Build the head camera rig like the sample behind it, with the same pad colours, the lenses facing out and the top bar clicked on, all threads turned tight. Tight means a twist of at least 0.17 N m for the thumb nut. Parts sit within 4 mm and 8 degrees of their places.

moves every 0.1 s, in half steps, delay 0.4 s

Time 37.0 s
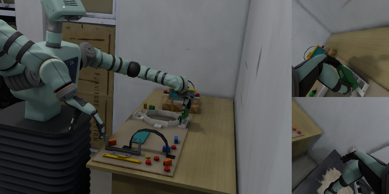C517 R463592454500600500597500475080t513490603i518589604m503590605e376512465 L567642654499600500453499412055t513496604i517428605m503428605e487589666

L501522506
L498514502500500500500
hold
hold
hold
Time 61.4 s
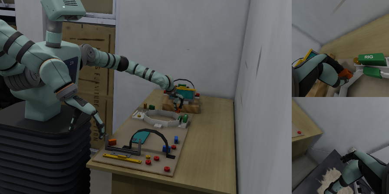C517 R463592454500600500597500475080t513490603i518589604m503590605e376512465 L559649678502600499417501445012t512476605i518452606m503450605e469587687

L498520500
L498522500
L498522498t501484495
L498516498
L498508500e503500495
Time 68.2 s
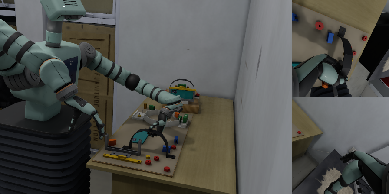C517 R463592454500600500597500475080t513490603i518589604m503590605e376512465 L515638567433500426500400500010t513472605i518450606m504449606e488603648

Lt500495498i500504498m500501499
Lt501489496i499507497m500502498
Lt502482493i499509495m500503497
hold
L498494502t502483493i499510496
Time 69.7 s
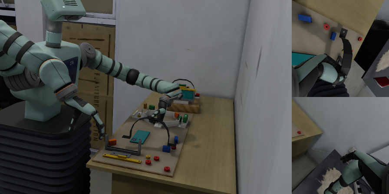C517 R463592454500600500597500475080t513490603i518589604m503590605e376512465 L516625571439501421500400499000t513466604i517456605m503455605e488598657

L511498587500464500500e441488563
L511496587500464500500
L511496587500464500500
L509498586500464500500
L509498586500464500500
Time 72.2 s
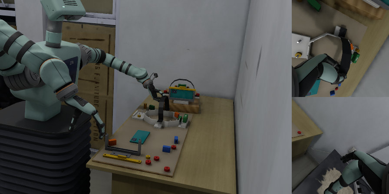C517 R463592454500600500597500475080t513490603i518589604m503590605e376512465 L535629670575500434500400501000t512466604i517456605m503455605e432581704

hold
L498496498
L497496496
hold
hold
L498496500
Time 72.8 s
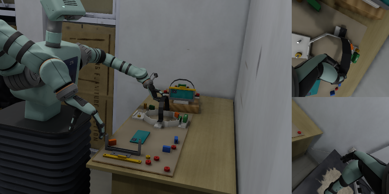C517 R463592454500600500597500475080t513490603i518589604m503590605e376512465 L535629670575500434500400501000t512466604i517456605m503455605e432581704

hold
L498496500502500502500
L500496498503500506500
L500496498503502508500
L502494498505502507500
L502496498505502509500
L500496498505502509500
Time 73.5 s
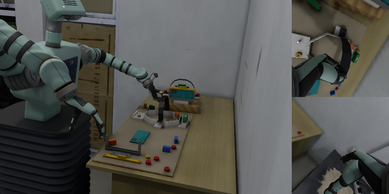C517 R463592454500600500597500475080t513490603i518589604m503590605e376512465 L535629670575501434501400500000t512466604i517456605m503455605e433580704

hold
L500498498500500502500
L498502498500500502500
L498504500
L498508500
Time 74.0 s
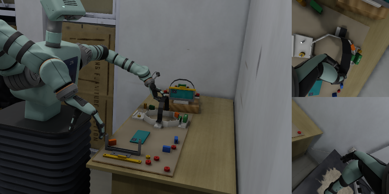C517 R463592454500600500597500475080t513490603i518589604m503590605e376512465 L536629669574510433509401496000t512466604i517456605m503455605e437574704

L498512498
L498514498
L498514500
L496512501
L496508501
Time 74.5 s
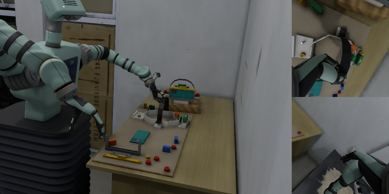C517 R463592454500600500597500475080t513490603i518589604m503590605e376512465 L536631669573511433510401495000t512466604i517456605m503455605e438575704

hold
hold
hold
hold
Lt500493498i500506498m500503499
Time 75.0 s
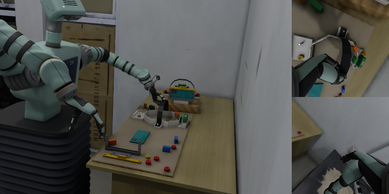C517 R463592454500600500597500475080t513490603i518589604m503590605e376512465 L536635669573511433510401495000t512466604i517456605m503455605e438578704

Lt500499500i500501500m500501500
Lt500501500i500499500m500499500
Lt500501500i500498500m500498500
Lt500502499i500498499m500497499
Lt500502500i500497500m500497500
L496498501t500508500i500491500m500493500
L494496503t500506500
L485494510m500495500
L477494520
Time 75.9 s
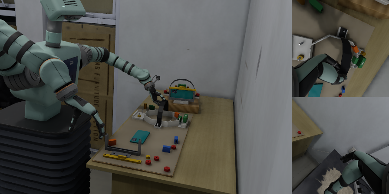C517 R463592454500600500597500475080t513490603i518589604m503590605e376512465 L536635669573511433510401495003t512469604i518454605m503453605e438578704

L468490529
L462482532
L471458523
L489438508
L514450484
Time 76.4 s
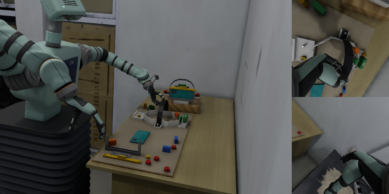C517 R463592454500600500597500475080t513490603i518589604m503590605e376512465 L533635672574511433511401495017t512475604i518445605m503446605e435577704

L533474467
L537488466
L530494471
L516496483
hold
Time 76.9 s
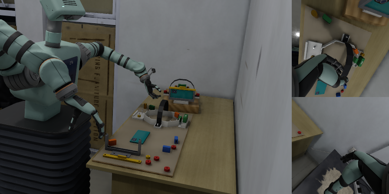C517 R463592454500600500597500475080t513490603i518589604m503590605e377512465 L529625675574511433511401495017t512475604i518445605m503445605e430570706

hold
hold
hold
Le490532501
L498496498e478574499
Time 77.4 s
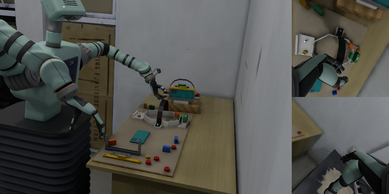C517 R463592454500600500597500475080t513490603i518589604m503590605e376512465 L536624669573511433510401495017t512475604i518445605m503445605e437568704

L498496498e477592493
Le481602483
Le488610472
Le496608460
Le506606448
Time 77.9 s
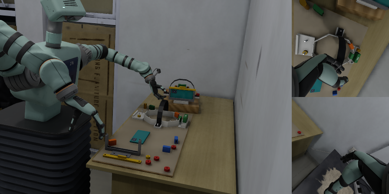C517 R463592454500600500597500475080t513490603i518589604m503590605e376513465 L536624669573511433511401495017t512475604i518445605m503445605e435576705

Le515602437
Le526594429
Le525566440
hold
hold
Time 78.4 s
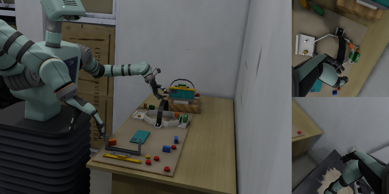C517 R463592454500600500597500475080t513490603i518589604m503590605e376512465 L536624669573511433510401495017t512475604i518445605m503445605e432605696

hold
hold
L497480492507512493500
L495466481514524486500
L493472465516528483500e512500498
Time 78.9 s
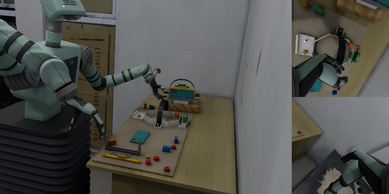C517 R463592454500600500597500475080t513490603i518589604m503590605e377512465 L536624669574511433510401495017t512475604i518445605m503445605e437618684

L491484453516530483500e509510491
L488492449516530483500e506512487
L488494447516528483500e506512487
L490496447516528483500e508510487
L490496449516530483500e510510486
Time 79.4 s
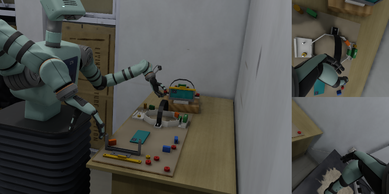C517 R463592454500600500597500475080t513490603i518589604m503590605e376512465 L535619664564511424501401486017t512475604i518445605m503445605e438617685

L488496447516530483500e510510486
L488498447516528483500e512510486
L490496447516528483500e514508488
L490494447516528483500e516506487
L490494447516528483500e518504485
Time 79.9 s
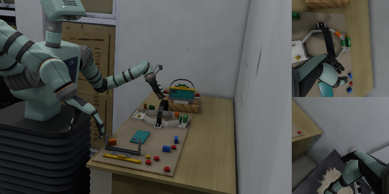C517 R463592454500600500597500475080t513490603i518589604m503590605e376512465 L532619651546515412482405474017t512475604i518445605m503445605e440620682

L488496447516530485500e518504485
L488496447516530485500e520504485
L490496447516528483500e522504485
L490494447516528483500e522504485
L490494447516528483500e524502484
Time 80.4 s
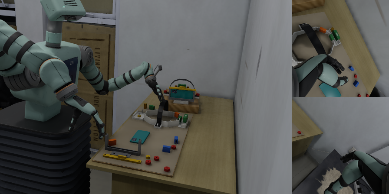C517 R463592454500600500597500475080t513490603i518589604m503590605e376512465 L529619636524524406460414468017t512475604i518445605m503445605e443623678

L488494445516528483500e526500482
L488496445516528483500e525500480
L488496445516528483500e529500479
L488494445516528483500e531500479
L490494445516530485500e531498477
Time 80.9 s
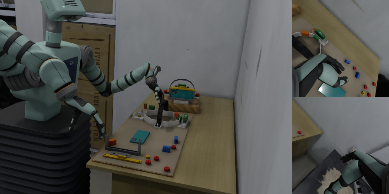C517 R463592454500600500597500475080t513490603i518589604m503590605e376512465 L525619619500538408437428470017t512475604i518445605m503445605e449623674

L490494445516530485500e533496475
L488494445516528483500
L488496445516528483500
L488494445516528483500
L488494445516528483500e531496465
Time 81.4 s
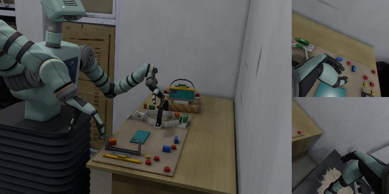C517 R463592454500600500597500475080t513490603i518589604m503590605e376512465 L522619604483554417420443479017t512475604i518445605m503445605e457623668

L488496445516528483500e531498461
L488498445516528483500e531496463
L488502447516528485500e529496461
L488508447516528485500
L486518449516528483500
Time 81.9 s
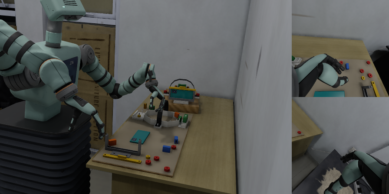C517 R463592454500600500597500475080t513490603i518589604m503590605e376512465 L519619591473568432410458493017t512475604i518445605m503445605e466622661

L487526455514528484500
L490530463514528484500
L491530469514528486500
L493518483509516491500
L497504496
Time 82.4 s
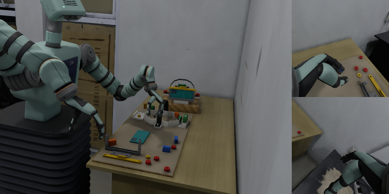C517 R463592454500600500597500475080t513490603i518589604m503590605e376512465 L516622575468583454405472515017t512475604i518445605m503445605e473621650

hold
L499496504500500500500
hold
L498496498t500504500i500497500m500497500
L498486486501506496500t500509500i500492500m500491500
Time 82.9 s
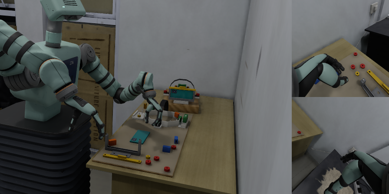C517 R463592454500600500597500475080t513490603i518589604m503590605e376512465 L514629568470590468407480530017t512475604i518445605m503445605e473623645

L499476468505512491500t500514500i500487500m500486500e520490469
L499486441508518487500t501513500i500488500m500488500e522490446
L498506419511524482500e518492433
L496538420513526478500
L496568432513528478500
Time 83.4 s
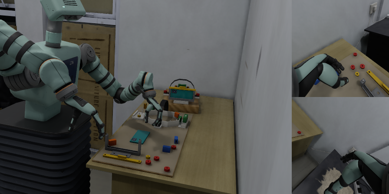C517 R463592454500600500597500475080t513490603i518589604m503590605e376512465 L514628568470590468407480531021t512477604i518444605m503444605e474622644

L496578448513528478500
L498576460513528478500
L497568468511528478500
L496558474511526478500
L497544482508520483500
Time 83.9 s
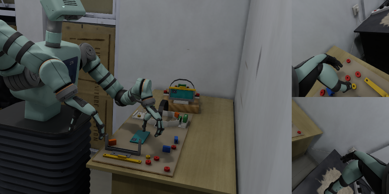C517 R463592453500600500597500475080t513490603i518589604m503590605e376512465 L514635548481597485414491550048t513491604i518431606m503430605e477621629

L497530490504514489500
L498516498
hold
L499498504500500500500
L498496502
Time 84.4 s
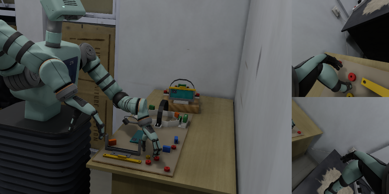C517 R463592454500600500597500475080t513490603i518589604m503590605e376512465 L515651540497600499426499568049t513491604i518430606m503430605e475623625

hold
hold
hold
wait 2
L501498504
hold
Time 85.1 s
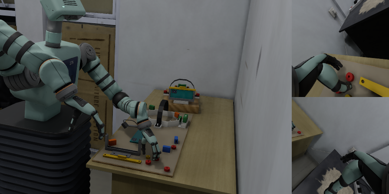C517 R463592454500600500597500475080t513490603i518589604m503590605e376512465 L514655539500600500430500571049t513491604i518430606m503430605e475623625

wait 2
L498510502t500494500i500505500m500505500
L498524500
L496528501i500505500m500505500
L496524503t500496500i500505500m500505500
L498516502t499496500i500506500m500505500
L498510502i500506500m500505500
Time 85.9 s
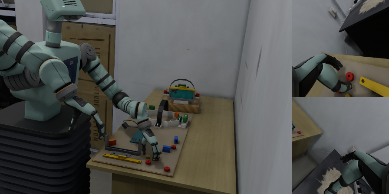C517 R463592454500600500597500475080t513490603i518589604m503590605e376512465 L515655539500600500430500571048t513491604i518430606m503430605e475623626

Lt500497500i500506500m500505500
Lt500497500i500506500m500505500
Lt500497500i500506500m500505500
L500496502t500496500i500506500m500505500
Lt500496500i500506500m500505500
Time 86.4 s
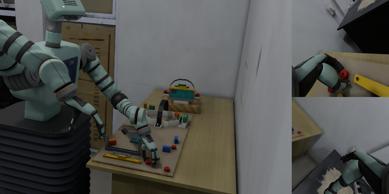C517 R463592454500600500597500475080t513490603i518589604m503590605e376512465 L514662539500600500430500571032t513484604i518439606m503439605e473625626

Lt500501500i500502499m500505500
Li500501499m500505500
Lm500505500
Lm500505500
Lm500505500
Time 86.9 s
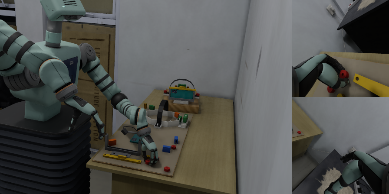C517 R463592454500600500597500475080t513490603i518589604m503590605e376512465 L514663539500600500430500571021t513480604i518447606m503446605e473625626

L498494502t500494499i500502499m500500499
L499480504t500492499i500503499m500500499
L499464508
L502450524t500492499i500504499m501503499
L504444542t501492499i500505499
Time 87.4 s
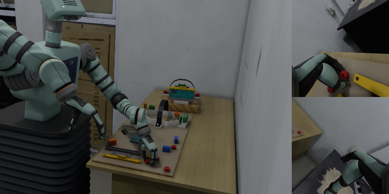C517 R463592454500600500597500475080t513490603i518589604m503590605e376512465 L515662539500600500430500571020t513483604i518448605m503453606e473625626

L508460568t501491498i499506498m501505498
L510480592t501490498i499507498
L511490603t501488497
L514494605i500508498
L514498605
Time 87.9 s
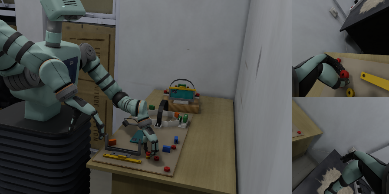C517 R463592454500600500597500475080t513490603i518589604m503590605e376512465 L515653544500600500430500571017t513480604i518449605m504452606e475623630

L514498605
L514498605i499508497
L511498603
L511498603t500490498i499507498
L513498603t500492498i500505498m500504498
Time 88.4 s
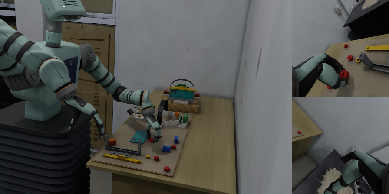C517 R463592454500600500597500475080t513490603i518589604m503590605e376512465 L519650571500600500430500571016t513480604i518449605m504452606e471621653

L514498605
L511498603t500491498
L511498603500502500500t501489498i499506498
L513498601t501490498i499505498
L512498595
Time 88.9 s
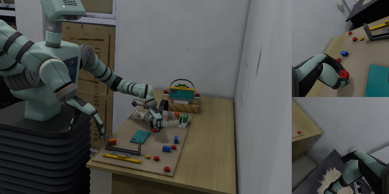C517 R463592454500600500597500475080t513490603i518589604m503590605e376512465 L522650599500600500430500571017t513480604i518449605m504452605e463613675

L511498585t501489498i500506498
L509498572t501488497i500507498
L505500558t501489498i500506499
L502510538502500500500t501488497i499507498m500504498e488504504
L501516518t500492498i499505498m500503498
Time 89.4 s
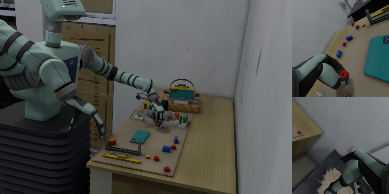C517 R463592454500600500597500475080t513490603i518589604m503590605e376512465 L526650627500600499430500572017t513480604i518449605m504452605e454601690

L499512506
hold
Lm500503499
hold
hold
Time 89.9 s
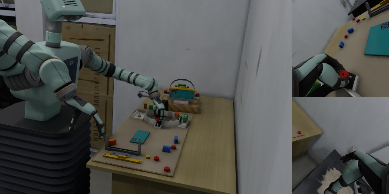C517 R463592454500600500597500475080t513490603i518589604m503590605e376512465 L528653641500600500430500572017t513480604i518449605m504452605e450599693

hold
hold
L498498498
hold
hold
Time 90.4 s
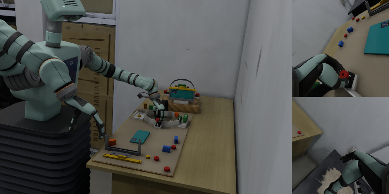C517 R463592454500600500597500475080t513490603i518589604m503590605e376512465 L528653641500600500430500572017t513480604i518449605m503452605e450599693

hold
L501498496496500501500
L503500493494500503500
L502500498496500503500
L500502500
L498504500
L498506500
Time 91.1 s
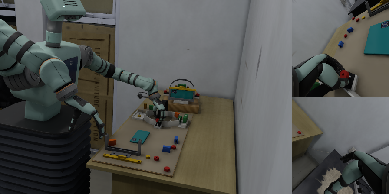C517 R463592454500600500597500475080t513490603i518589604m503590605e376512465 L528654640500600499430501572017t513480604i518449605m503452605e450600693

L498508500
L498508500
L498508500
L498504500
L498500500
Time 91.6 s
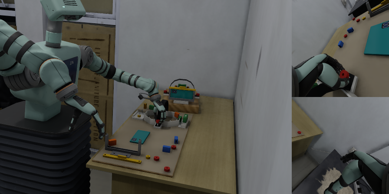C517 R463592454500600500597500475080t513490603i518589604m503590605e376512465 L528655640498600497430501572017t513480604i518449605m503452605e450601692

hold
hold
Lt500495499i500502499m500501499
L498496500t501500500i500501500m500501500
Lt500501500i500499500m500499500
Lt500502500i500498500m500498500
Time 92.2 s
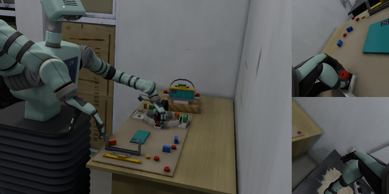C517 R463592454500600500597500475080t513490603i518589604m503590605e376512465 L528658640498600497430501572017t512480604i518449605m503452605e450602691

Lt500502500i500498500m500497500
L498494500t500503500i500497500m500497500
L498480500500498500500t500507500i500490500m500488500
L498468500t500509500i500487500m500483500
L498476500t500506500
L498490500t500502500i500494500
Lt500499500
hold
Li500499500
